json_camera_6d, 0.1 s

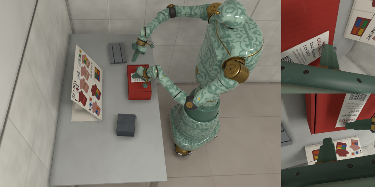R -48 -228 1779, -39 81 44, 46 58 -67, 0. L -46 -116 1767, -67 10 73, -67 -51 -55, 0. Base. Camera 2352, 5 -56 -83
{"right": {"position": [-0.048, -0.228, 1.779], "rotation": [0.797, 0.062, 0.601, 0.460, 0.583, -0.670], "gripper": 0.000}, "left": {"position": [-0.046, -0.116, 1.767], "rotation": [-0.319, 0.856, -0.407, -0.667, -0.507, -0.546], "gripper": 0.000}, "base": [0.000, 0.000, 0.000]}

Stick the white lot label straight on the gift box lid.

{"right": {"position": [-0.047, -0.228, 1.779], "rotation": [0.797, 0.062, 0.601, 0.460, 0.584, -0.669], "gripper": 0.000}, "left": {"position": [-0.022, -0.116, 1.770], "rotation": [-0.318, 0.857, -0.406, -0.668, -0.506, -0.546], "gripper": 0.000}, "base": [0.000, 0.000, 0.000]}
